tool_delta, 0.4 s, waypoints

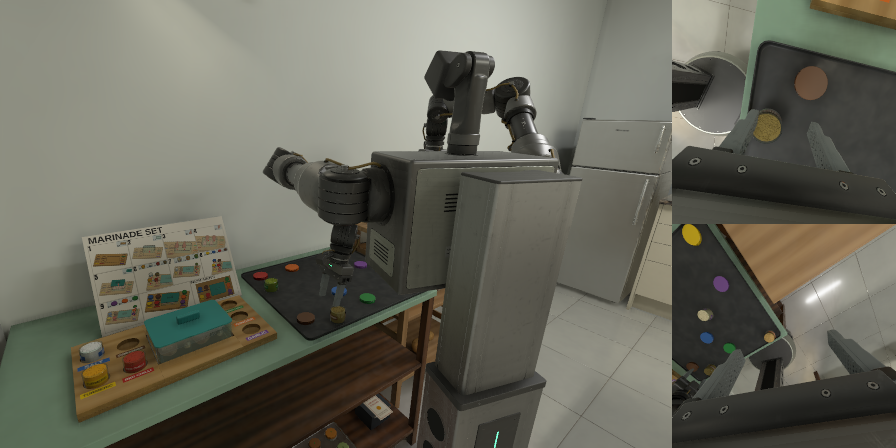R 378 223 1310, 0 100 0, 95 0 31, 110. L -6 537 941, -19 97 -13, -59 -1 81, 66. Base. Camera 1402, 1 30 95, 100 -3 0

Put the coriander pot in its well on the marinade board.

R500499501 L480478498501498499500 B500500500
